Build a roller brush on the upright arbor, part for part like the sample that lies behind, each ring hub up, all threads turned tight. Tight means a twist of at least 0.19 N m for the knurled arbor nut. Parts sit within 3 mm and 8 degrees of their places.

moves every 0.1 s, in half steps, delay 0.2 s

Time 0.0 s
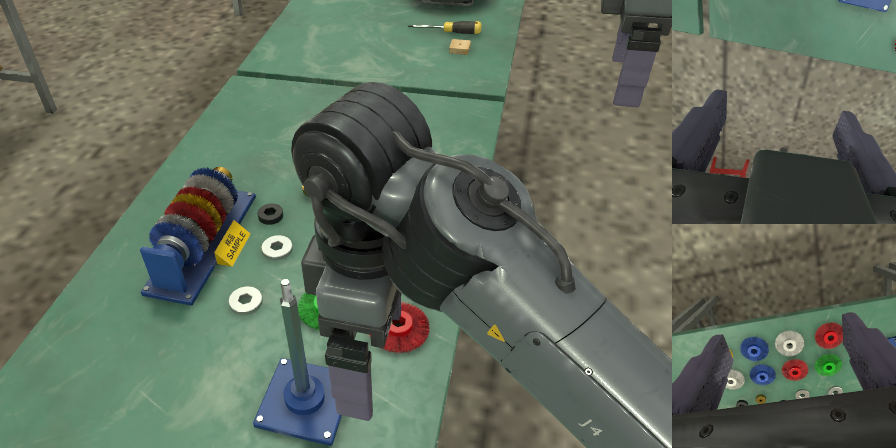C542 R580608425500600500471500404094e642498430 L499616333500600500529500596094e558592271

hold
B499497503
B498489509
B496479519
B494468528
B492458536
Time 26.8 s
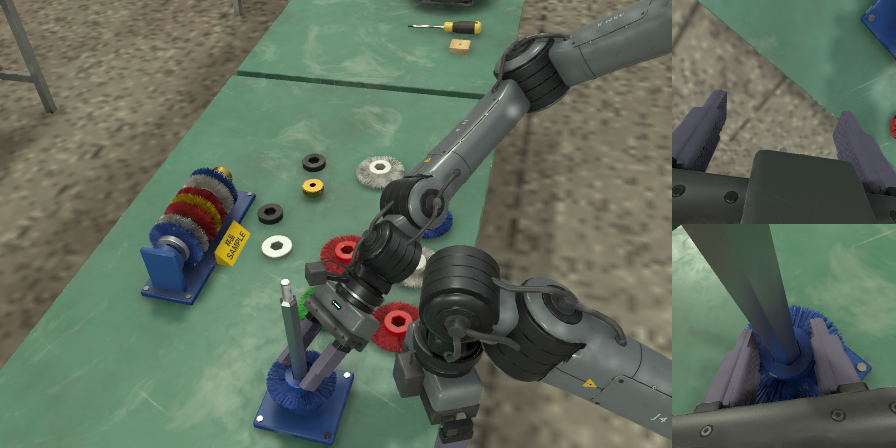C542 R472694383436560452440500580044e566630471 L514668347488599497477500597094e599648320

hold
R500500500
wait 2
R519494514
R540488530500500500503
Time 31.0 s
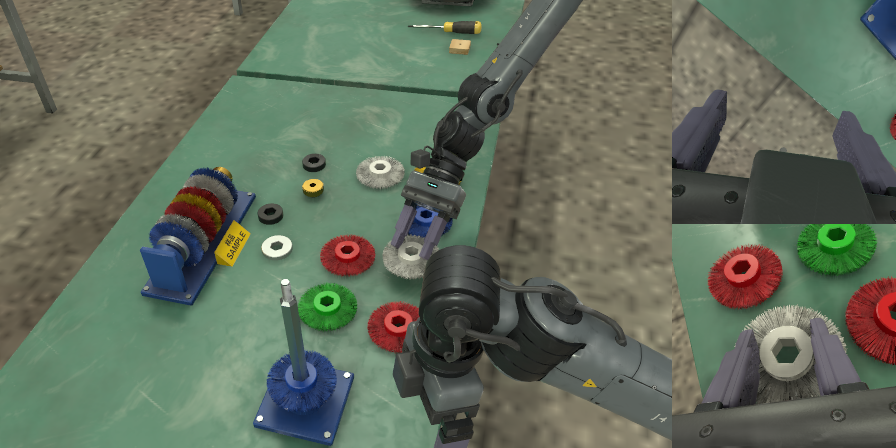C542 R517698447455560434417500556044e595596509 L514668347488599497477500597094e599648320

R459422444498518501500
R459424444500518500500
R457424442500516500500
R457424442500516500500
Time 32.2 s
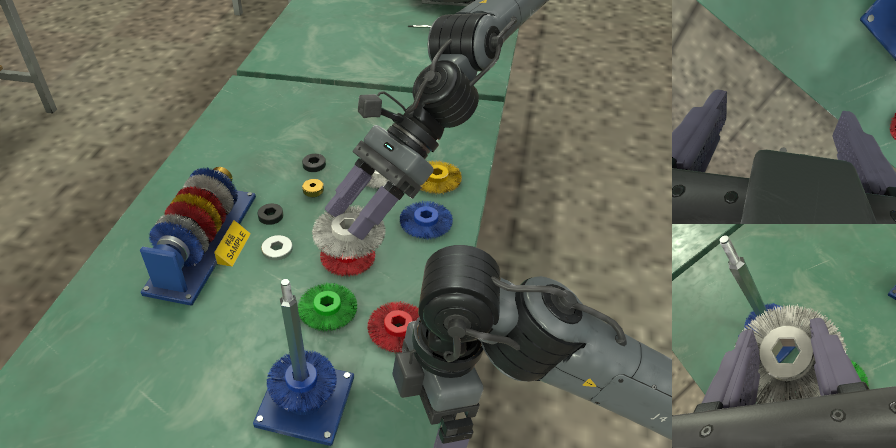C542 R491647410434560455444500583044e582599503 L514668347488599497477500597094e599647320

R445476421500516500500
R445494421500514500500
R455504434500510500500
R468504449500508500500
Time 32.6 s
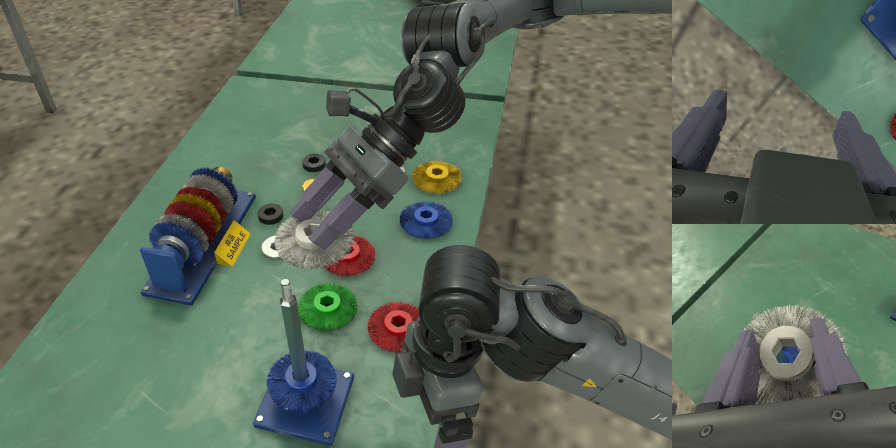C542 R480637395429560464455500589044e564607487 L514668347488599497477500597094e599647320

R482502474
hold
hold
hold
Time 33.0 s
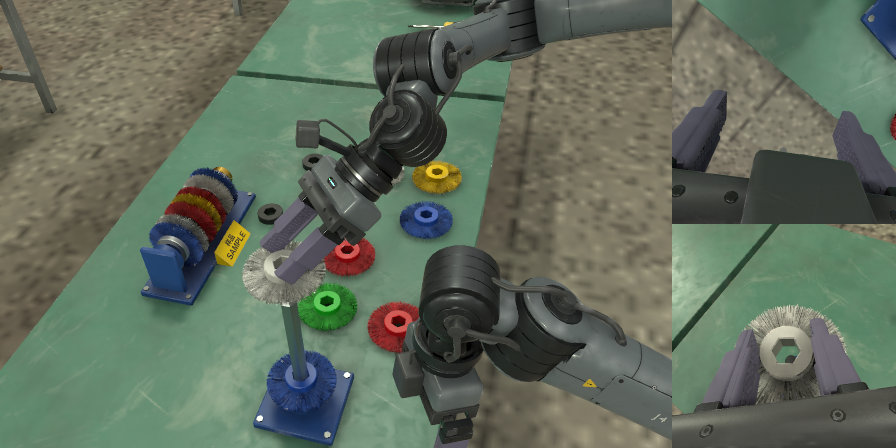C542 R472638383427560469461500592044e555611474 L514668347488599497477500597094e599647320

R502522499
R502542499500498500500
R503546501
R501540502
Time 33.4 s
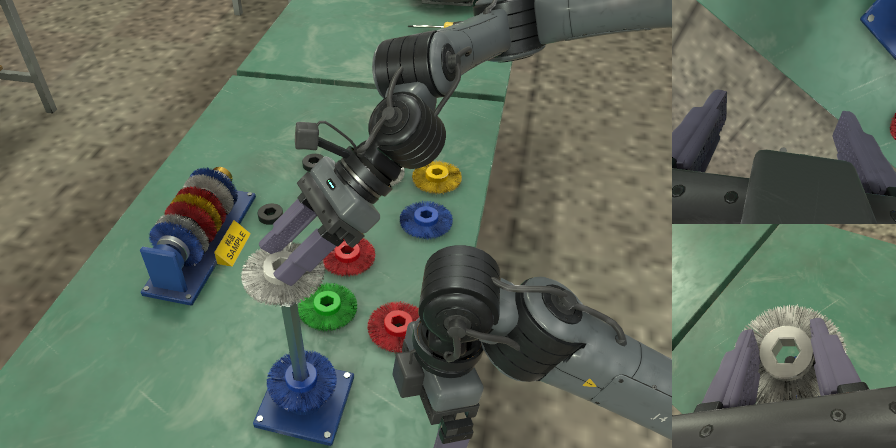C542 R472640384427560468461500592044e556611474 L514668347488599497477500597094e599647320

R498538501
R498536501
R500550500
R500564500
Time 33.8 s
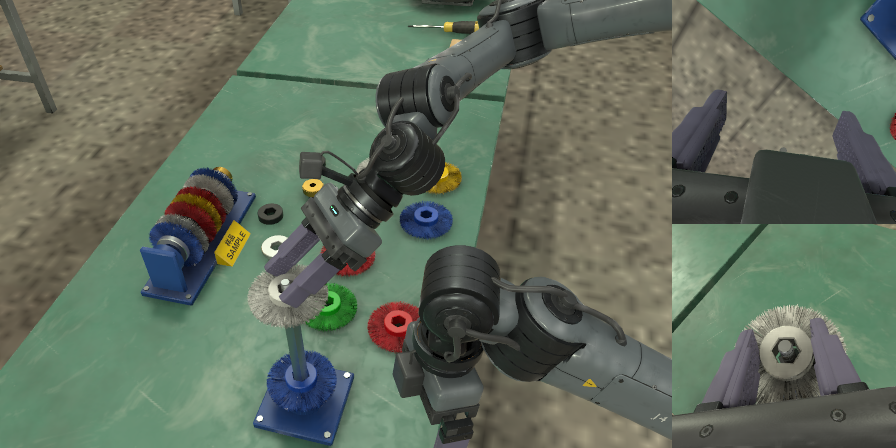C542 R472649384427560468460500592044e558615475 L514668347488599497477500597094e599647320

R502576499
R502582499
R500586500
R500584500
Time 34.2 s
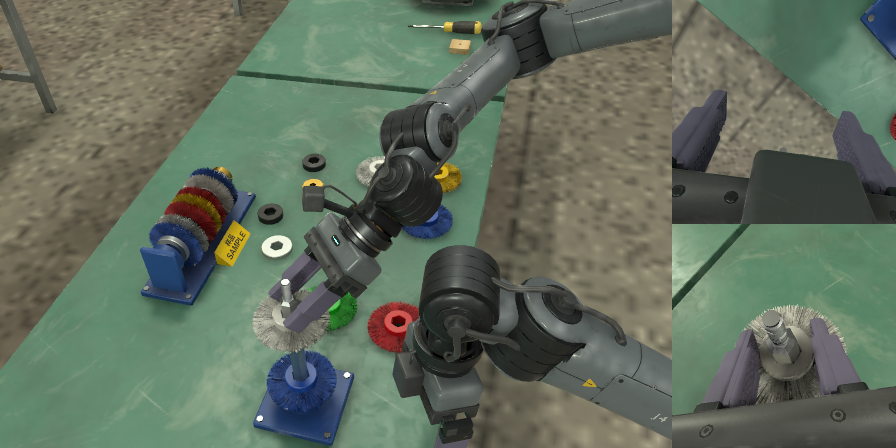C542 R472662383427561468460500592044e561619475 L514668347488599497477500597094e599647320

R500578500
R501568502
R500550500
R500536500500500500517
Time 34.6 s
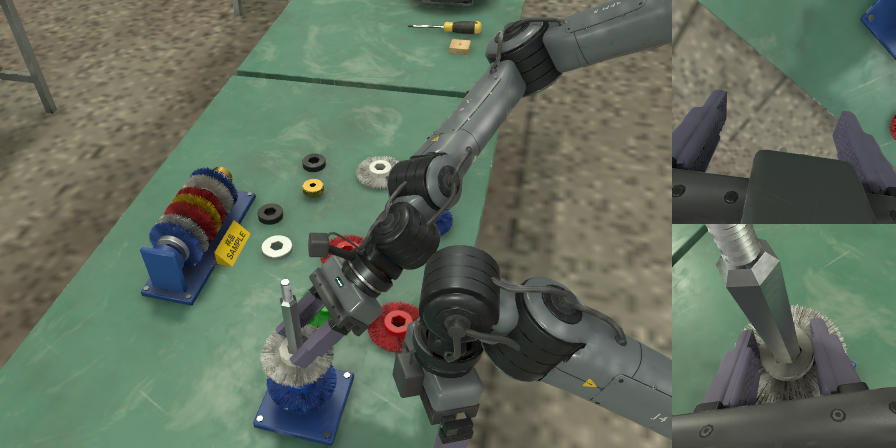C542 R472681384427560468460500592044e563625472 L514668347488599497477500597094e599647320

R500518500
hold
hold
hold
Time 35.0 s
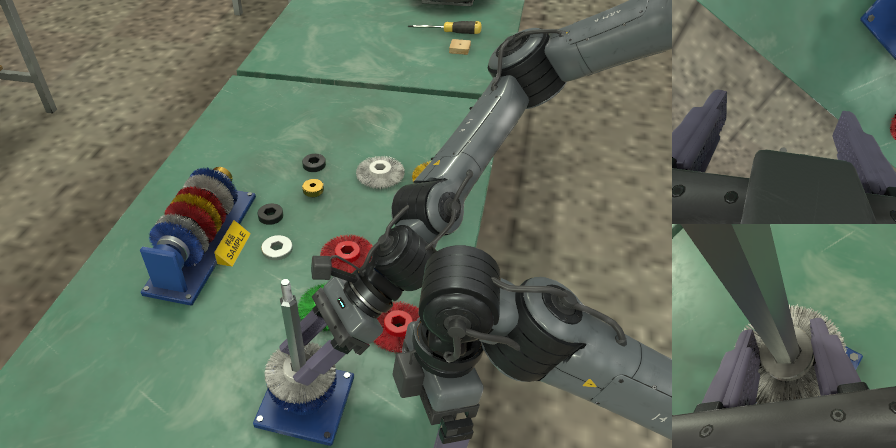C542 R472689384427560468460500592044e564627470 L514668347488599497477500597094e599647320

hold
hold
hold
R523494509
R545488523500500500507
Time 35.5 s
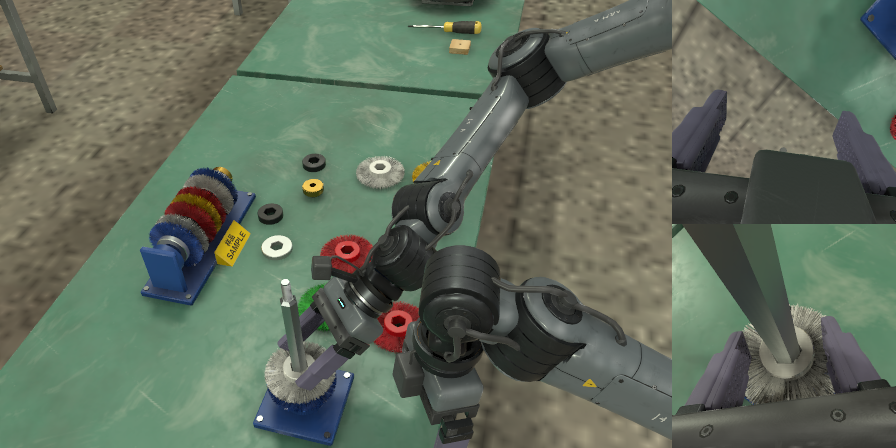C542 R472689384427560468460500592061e564627470 L514668347488599497477500597094e599647320

R561486546
R562486562500502500508
R530494582500506500500
R494508597500508500500
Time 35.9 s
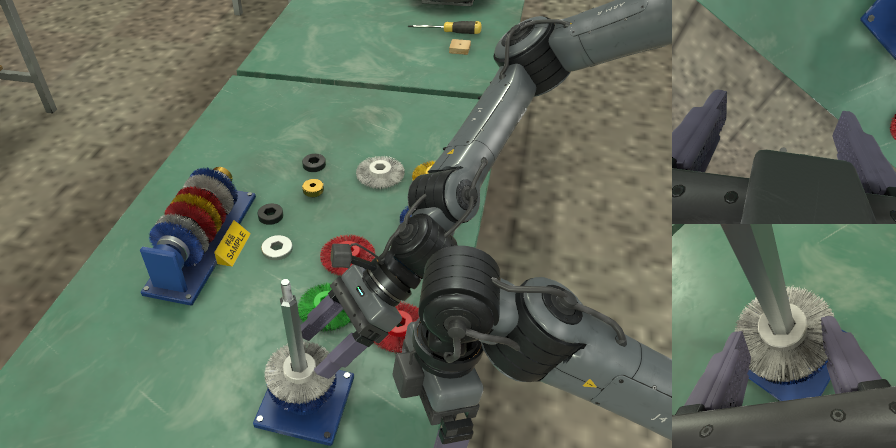C542 R480687388427560468460500592068e568625478 L514668347488599497477500597094e599647320

R471514603500510500500
R464516603500510500500
R464516603500510500500
R464516603500510500500
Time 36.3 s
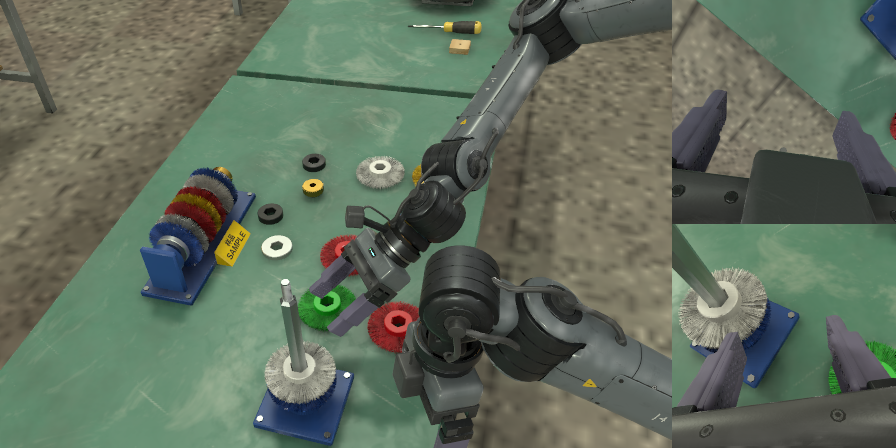C542 R482687408425560472465500594069e575619489 L514668347488599497477500597094e599648320

R461516602500510500500
R463516601501510502500
R466516602501510502500
R464516603500510500500
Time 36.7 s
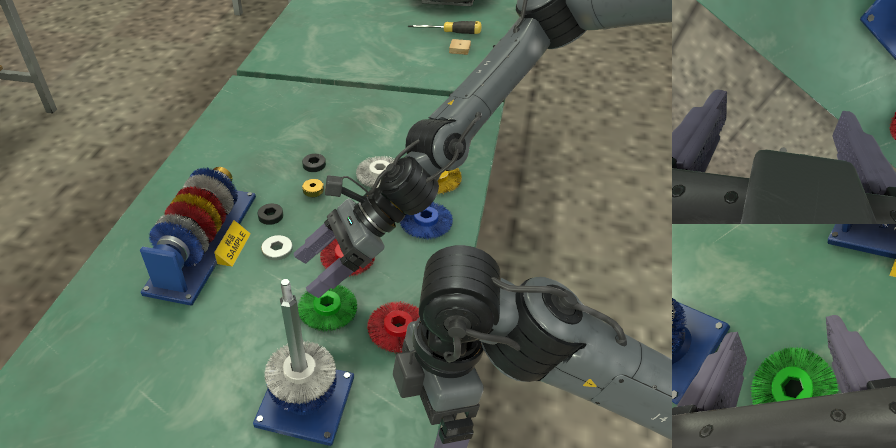C542 R474691431423560478472500596069e578615494 L514668347488599497477500597094e599648320

R464516603500510500500
R463514601500510500500
R464516600500510500500
R463516601500510500500
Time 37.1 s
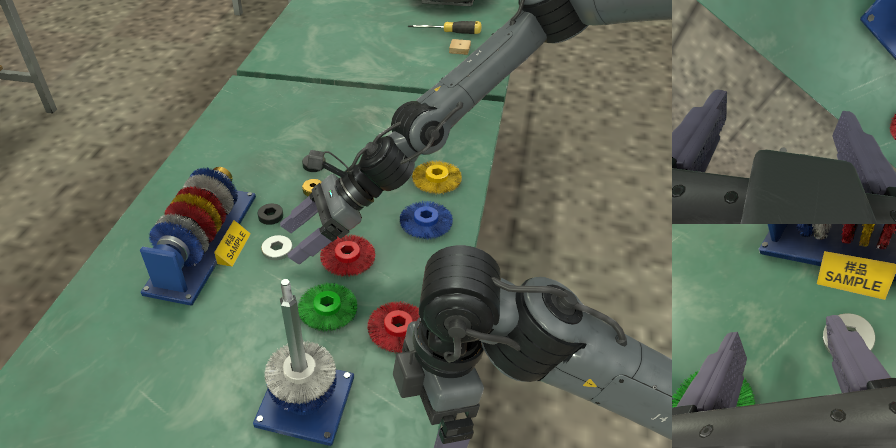C542 R466694453422560484479500598069e579614495 L514668347488599497477500597094e599648320

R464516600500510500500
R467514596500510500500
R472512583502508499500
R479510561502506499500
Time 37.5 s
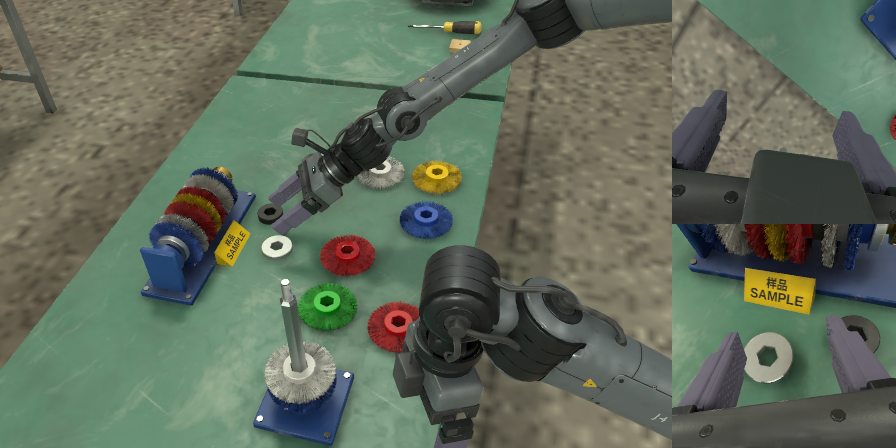C542 R458698476421560489487501599069e576616493 L514668347488599497477500597094e599648320

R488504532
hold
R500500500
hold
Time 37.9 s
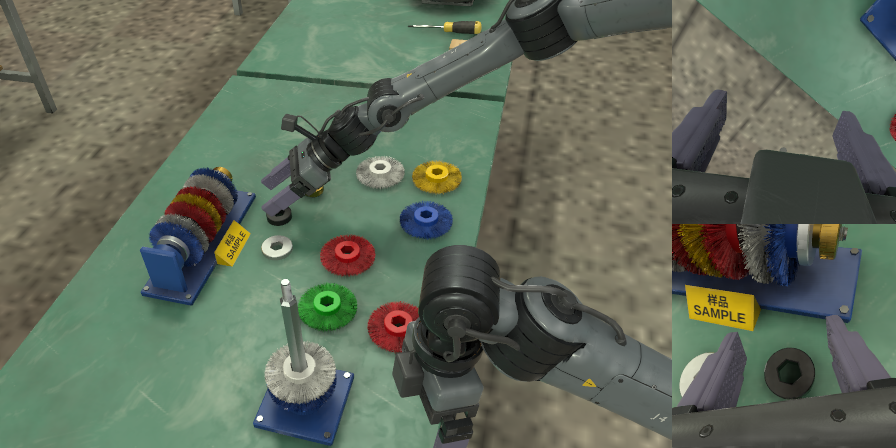C542 R453700489421561493491500600069e573618488 L514668347488599497477500597094e599648320

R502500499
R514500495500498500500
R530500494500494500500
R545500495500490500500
